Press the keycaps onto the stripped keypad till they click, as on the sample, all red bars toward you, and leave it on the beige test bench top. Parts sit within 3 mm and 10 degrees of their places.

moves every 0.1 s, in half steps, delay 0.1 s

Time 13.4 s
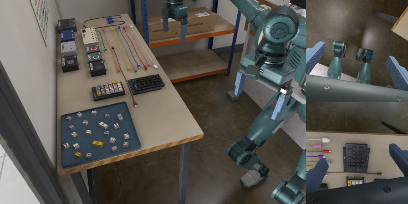C540 R518615492500600501554501416110e575574539 L565610374500600500446500584110e634568346

hold
B504501500
B513503500
B525507499
B538510499
B548513498
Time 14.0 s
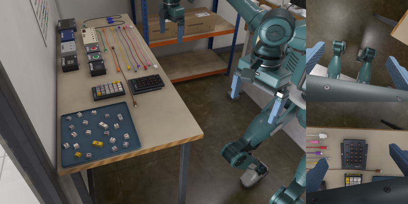C540 R513615487500600500553500416110e571574535 L560609368500600500447500584110e631568342

B555515498
B559516498
B561516498
B560516498
B556515498
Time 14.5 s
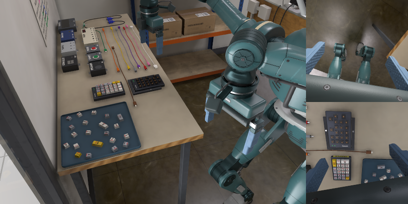C540 R490615462500600501553500415110e547574508 L536610343500600500447500585110e605568315

B548513499
B539511499
B528508499
B516504499
hold
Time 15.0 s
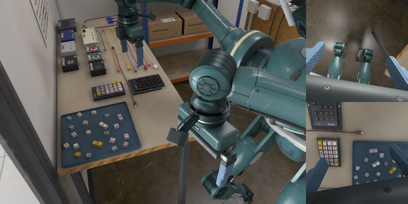C540 R476615447500600501552501415110e534574494 L522610328500600500448500585110e591568300

hold
hold
hold
hold
hold
R501518489500520500460
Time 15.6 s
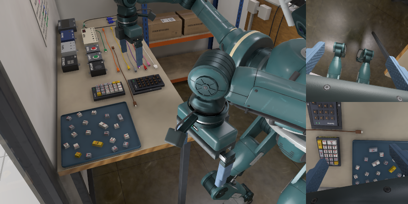C540 R477615448500600501552501415110e534574494 L522610329500600500448500585110e591568301

R500542473499544499460
R499566457499570499460
R499580448500590500460
R497588443500600500460
R496590442500600500460
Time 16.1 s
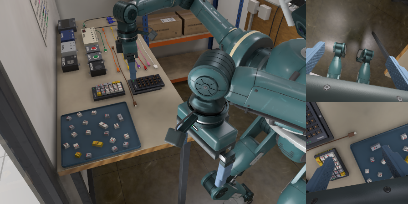C540 R476628440500600500507500400080e531572491 L522610329500600500448500585110e591568301

R496592442500600500460
R495590443499600501460
R492590443499600501463
R492586446500596500500e457508437
R492566459500574500500e464516454
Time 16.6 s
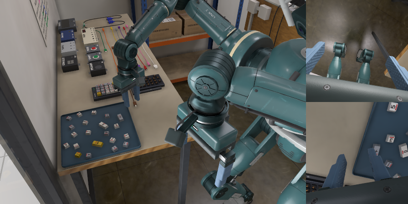C540 R475652425500600501424501435035e522568475 L522610329500600500448500585110e591568301

R494544473499550501500e476516476
R497520484499526501500e488512492
Re497506500
hold
R499500501
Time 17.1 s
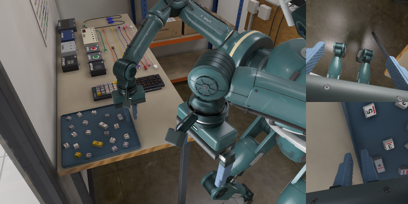C540 R474663418500600500404500471016e516571468 L522610329500600500447500585110e591569301

hold
R500512503
R501524504
R501526504
R501522501
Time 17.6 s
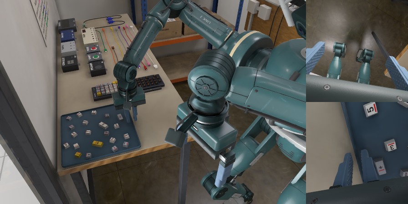C540 R474666419500600500404500470016e516572468 L522610329500600500448500585110e591568301

hold
R500504500
hold
hold
R500500500499500501494
hold
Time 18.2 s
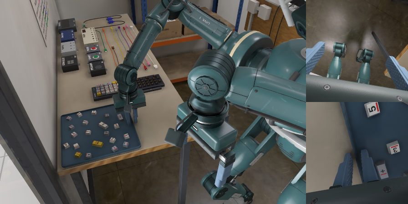C540 R474668419500600500404500470016e515573468 L522610329500600500448500585110e591568301

R500500500500500500495
R500500500500500500497
R500500500500500500497
hold
R499498499500500500497
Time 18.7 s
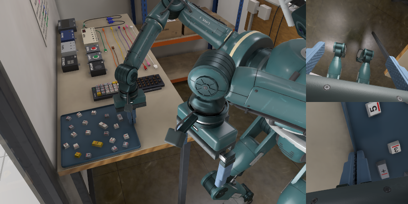C540 R474668419500600500404500470003e515573468 L522610329500600500448500585110e591568301

R502498493
R504500486
R510500475500500500504e492504488
R515500465e491508490
R519500461e491504484
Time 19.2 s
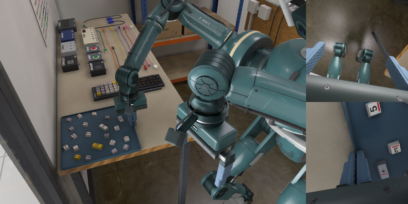C540 R476668415500600500404500471002e514573467 L522610329500600500448500585110e591568301

R523500463e491506484
R520500471e493506493
R517500482e496506496
R509500492e499504499
Re499502501
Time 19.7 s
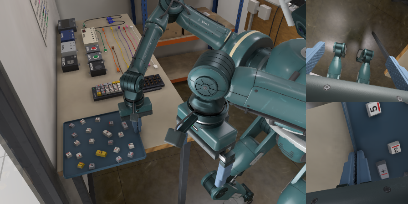C540 R480668407500600500404500471002e512575464 L522610329500600500448500585110e591568301

hold
hold
R511500501
R524500506
R542500514
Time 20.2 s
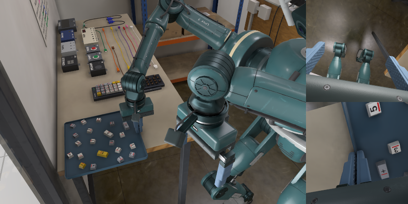C540 R482668407500600500404500471002e512575464 L522610329500600500448500585110e591568300

R558500520
R575500524501500499500
R585500529
R589500530
R588500529
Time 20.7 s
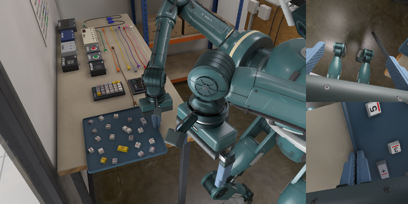C540 R500668413500600499404499471002e518571472 L522610329500600500448500585110e591568300

R571500522
R550500517
R526500509
hold
R501500501
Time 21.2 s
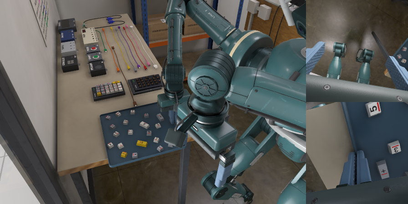C540 R514668417500600499404500471002e523569478 L522610329500600500448500585110e591568300

hold
R501500501501500501521
hold
hold
hold
hold
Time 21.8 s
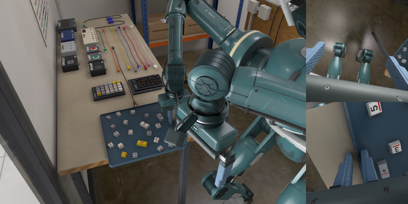C540 R515668418500600500404500471020e523568478 L522610329500600500448500585110e591568300

hold
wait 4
R500498500
R500488500
R497476497499500499500
R482464483496506498500
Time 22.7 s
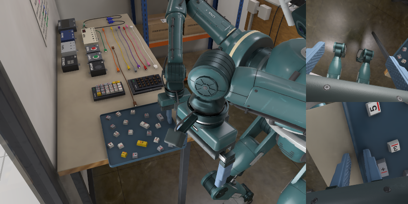C540 R515666418500600500404500471023e524568478 L522610329500600500448500585110e591568300

R464458465492514497500
R439466444487524498500
R423482429483530496500
R415494423482532498500
R414498422480534499500
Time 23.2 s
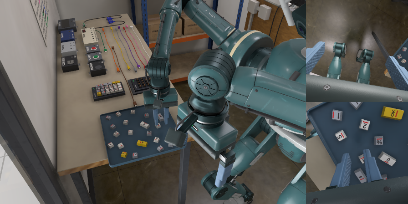C540 R500659404501599489401500490023e522568474 L522610329500600500448500585110e591568300

R414498422479534500500
R412498423480534502500
R412498423481534503500
R418500426480534505500
R435516443484526503500
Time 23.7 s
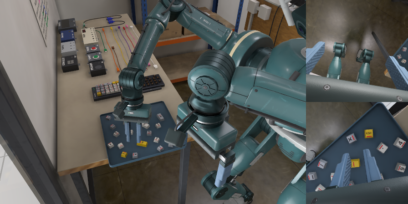C540 R476658384495596473402500521023e513571459 L522610329500600500448500585110e591568301

R457528464490518504500
R478524482
hold
hold
hold
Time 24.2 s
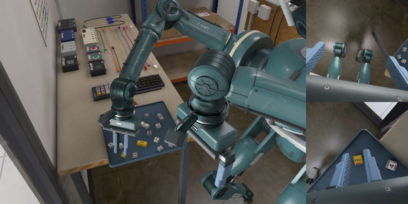C540 R469662377489594468405500532023e509575451 L522610329500600500448500585110e591568300

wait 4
R503508503
R503516503
R501518501
R501516499
hold
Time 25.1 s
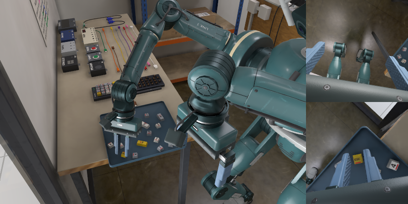C540 R469665378489594468405500532023e509576451 L522610329500600500448500585110e591568300

hold
hold
hold
R500500500500500500494
hold
R500500500500500500494
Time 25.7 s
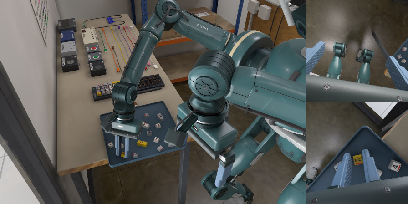C540 R469666378489594468405500532017e508576451 L522610329500600500448500585110e591568300

R500500500500500500494
R500500500500500500495
hold
R500498500500500500495
R500486500
R500472506500502500500
R503458527500508500500
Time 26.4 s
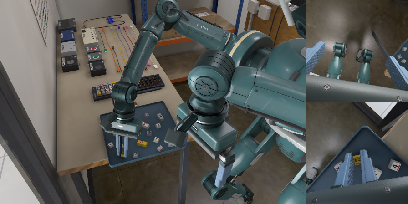C540 R469665378489594468405500532014e509576451 L522610329500600500448500585110e591568300

R506456554500516500500
R507468588500524500500e547448552
R508486614500532500500e563432543
R507494625500538500500e567434536
R509498627501538499500e563446535
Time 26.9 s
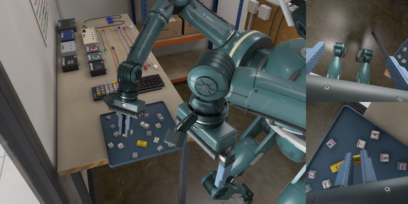C540 R471656395483594469412500548014e519565463 L522610329500600500448500585110e591568301

R509500627501536499500e559458533
R510502628503536500500e556468536
R509502629503538500500e555476537
R509500629500538500500e552482537
R509500629500538500500e552486537
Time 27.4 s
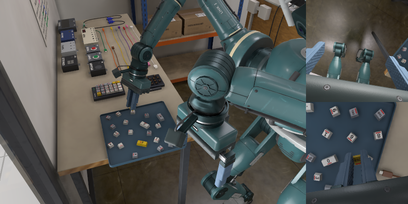C540 R474656433474594478436501577014e538554476 L522610329500600500448500585110e591568301

R510500628503536500500e549492537
R511502629503536500500e545496535
R509502624501536499500
R507508598501528499500
R505514565503518500500
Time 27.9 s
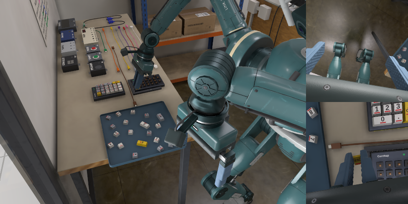C540 R477656466468594487465501594014e549553486 L522610329500600500448500585110e591568300

R501510534503510500500
hold
hold
hold
hold
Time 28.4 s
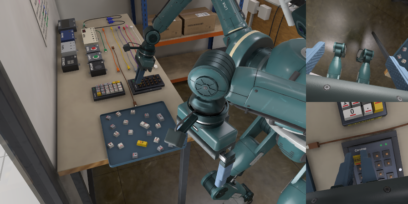C540 R478658472467594490471500596014e549554486 L522610329500600500448500585110e591568300

hold
R499500499
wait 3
R503506500
R506512500500498500500
R506514500
R503514500
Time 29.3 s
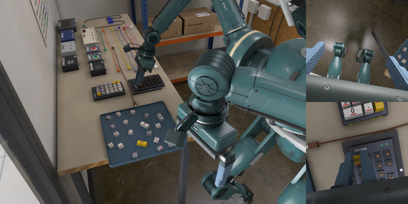C540 R478659472467594490470500595014e548554486 L522610329500600500448500585110e591568301

R500516500
R500516500
R500516500
R500522500
R500524500
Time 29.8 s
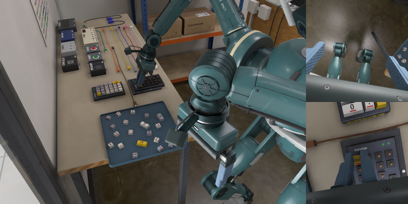C540 R478662472467594490470499595014e547555486 L522609329500600500448500585110e591568301

R500522500
R500514500
R500504500
R500502500
hold
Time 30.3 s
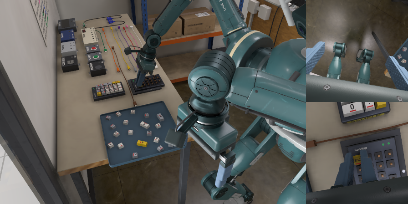C540 R478662472467594490470500595014e547555486 L522610329500600500447500585110e591568300

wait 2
R500508500500500500492
R500514500
R500522500
R500532500
hold
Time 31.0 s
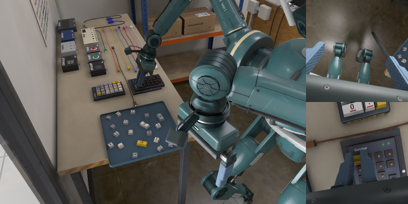C540 R478662472466594490470499595013e547555486 L522609329500600500448500585110e591568301

hold
R499516501
R500504500
R500500500
hold
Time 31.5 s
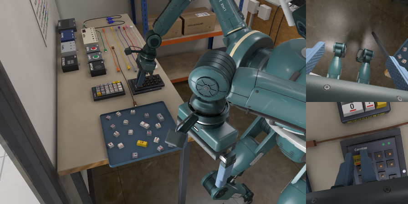C540 R479662472467594490470500595013e547555486 L522610329500600500447500585110e591568300

hold
hold
R499500501500500500510
hold
R500498500
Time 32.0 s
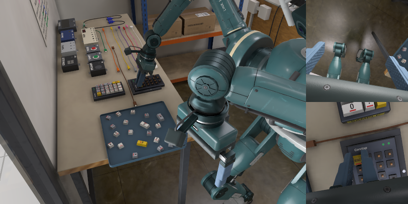C540 R478662472467594490470500595020e547555486 L522610329500600500448500585110e591568301

hold
hold
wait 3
R500498500
R500490500
R499480496500496500500
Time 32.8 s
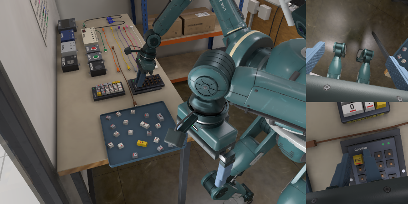C540 R478661472467594490470500595023e547555486 L522610329500600500448500585110e591568301

R491480475500476500500
R482486447500450500500
R469494415500420500500
R463496393500400500500e448584547
R466498396500400500500e435586529
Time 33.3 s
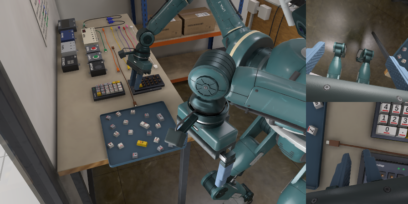C540 R474658458475594477431500572023e547561493 L522610329500600500448500585110e591568301

R471500408499410501500e430580509
R473500416499418501500e428570492
R475498421499422501500e428550468
R476498425499424501500e430518440
R476498422499422501500e429504418
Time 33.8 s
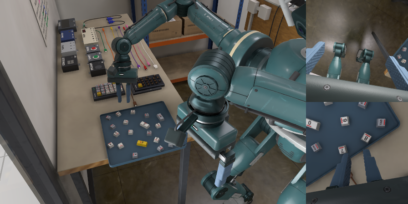C540 R466658435500594466400500501023e528580493 L522610329500600500448500585110e591568301

R474498414499416501500
R471502408499408501500
R475514418499418501500
R482530441499440501500
R490526468499466501500
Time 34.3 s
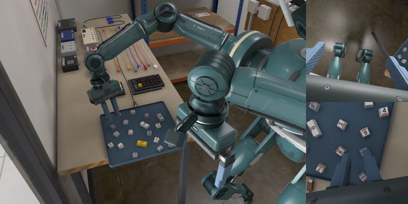C540 R458659413523594475427500432023e509584465 L522610329500600500448500585110e591568301

R495512488500486500500
hold
hold
R501512501
R503524506
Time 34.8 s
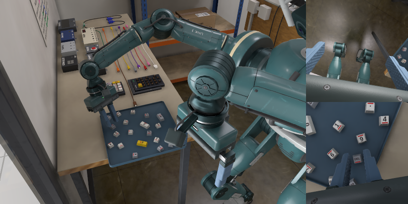C540 R457662411526594478434500425023e505587458 L522610329500600500448500585110e591568301

R503524506
R501518501
hold
hold
R499500501
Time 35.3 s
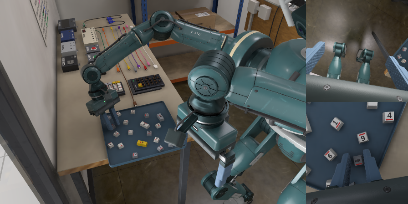C540 R458666411526594478434500425023e505589459 L522610329500600500448500585110e591568301

hold
R500500500500500500494
hold
R500500500500500500494
R500500500500500500494
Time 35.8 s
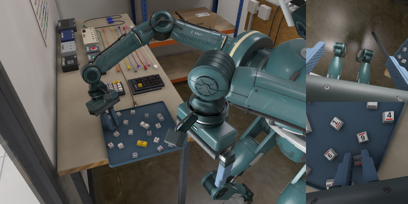C540 R458666411526594478434500425015e505589459 L522610329500600500448500585110e591568301

hold
R500500500500500500495
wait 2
R500498500
R500486500
R501472504500504500500
R504458523500520500500
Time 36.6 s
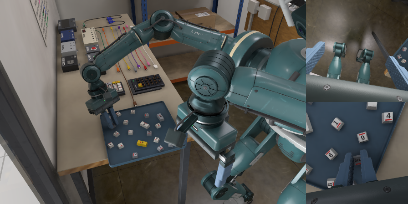C540 R458664412526594478434500425014e505588459 L522610329500600500448500585110e591568301

R510454550500540500500
R515464580500566500500
R520482600500584500500
R520494595499580499500
R518498580500568497500
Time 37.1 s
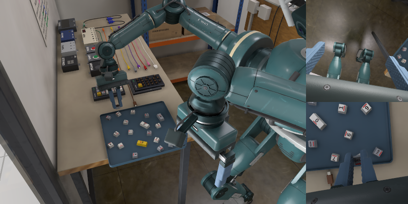C540 R462656430510594467405499469014e517583481 L522610329500600500448500585110e591569301

R516500575501562499500
R514500573501560499500e560514564
R513500569501558499500e557494546
R513498569501556499500e557468527
R515500580501564499500e562444515
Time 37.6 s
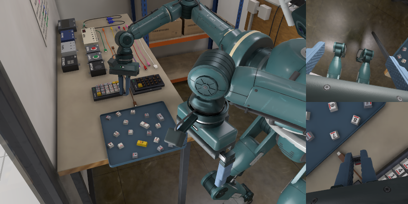C540 R466656449491594466403500525014e533586501 L522610329500600500448500585110e591568301

R517500600501580499500e569428502
R522500615500590500500e570422491
R525502620500594500500
R524504608501584499500
R518512580501562499500
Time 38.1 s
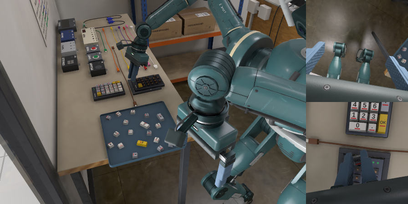C540 R472656477470594482448500586014e551568501 L522610329500600500448500585110e591568301

R512514549501538499500
R505510520
hold
R499500499500500500500
hold
hold
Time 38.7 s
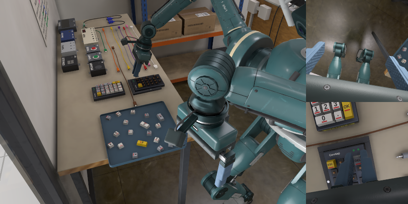C540 R474658486467594490470500595014e553562497 L522610329500600500448500585110e591568301

R500510500500500500492
R500520500
R500526500
R501526501
R500524500
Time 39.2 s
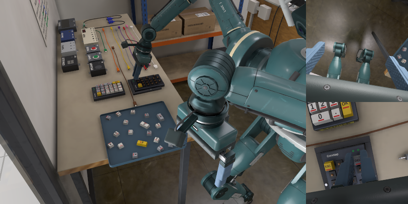C540 R474662486467594490470500595013e551564498 L522610329500600500448500585110e591568301

R501530501
R501532501
R501528501
R500516500
R500502500
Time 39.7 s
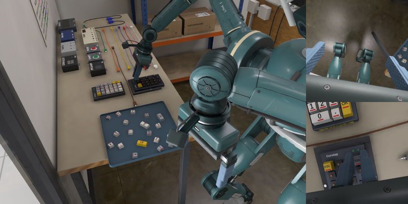C540 R474662486466593490470499595013e551564498 L522610329500600500448500585110e591568300

R500500500
hold
hold
hold
R500500500500500500510
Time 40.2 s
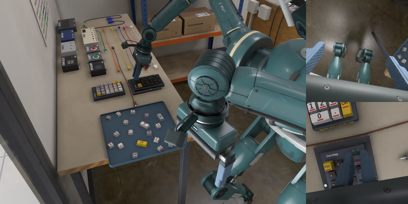C540 R474662486467594490470500595013e551564497 L522610329500600500448500585110e591568301

R500498500
hold
hold
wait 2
R500498500
hold
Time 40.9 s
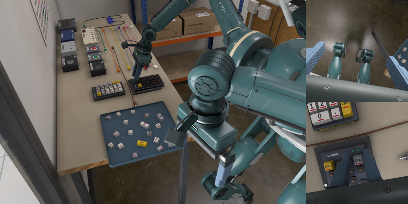C540 R474662486467594490470500595023e551564497 L522610329500600500448500585110e591568301

R500498500
R500490500
R500482497500496500500
R493480477500476500500
R484486455500452500500
